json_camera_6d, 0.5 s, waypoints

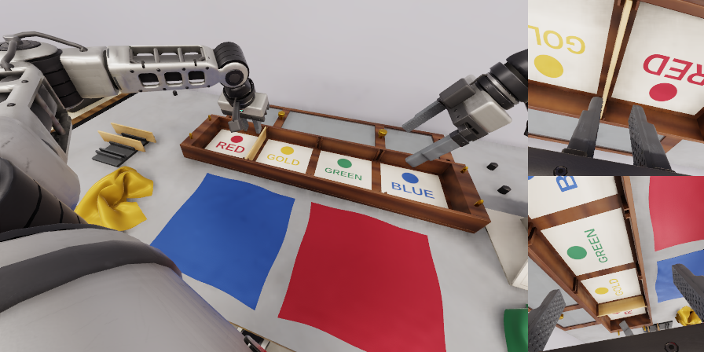R 295 -69 412, -46 47 75, -38 67 -64, 110. L -34 -139 589, 14 34 93, -94 -24 23, 28. Base. Head 35 46. Camera 424, 0 -69 -72
{"right": {"position": [0.295, -0.069, 0.412], "rotation": [0.804, 0.580, 0.132, -0.376, 0.668, -0.643], "gripper": 0.110}, "left": {"position": [-0.034, -0.139, 0.589], "rotation": [-0.304, 0.907, -0.290, -0.942, -0.241, 0.233], "gripper": 0.028}, "base": [0.000, 0.000, 0.000], "head": [0.609, 0.804]}

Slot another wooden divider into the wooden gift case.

{"right": {"position": [0.295, -0.069, 0.412], "rotation": [0.804, 0.579, 0.132, -0.376, 0.668, -0.643], "gripper": 0.110}, "left": {"position": [-0.182, -0.157, 0.587], "rotation": [0.210, 0.928, -0.307, -0.972, 0.166, -0.163], "gripper": 0.028}, "base": [0.000, 0.000, 0.000], "head": [0.608, 0.804]}
